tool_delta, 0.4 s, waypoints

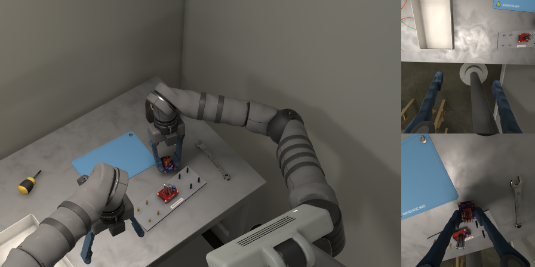R -5 1504 1058, 6 99 -14, 91 0 41, 36. L -127 1311 685, 0 100 0, 85 0 53, 124. Camera 1542, 5 79 61, 100 -6 0

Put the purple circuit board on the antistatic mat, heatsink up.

R545424482500500500494
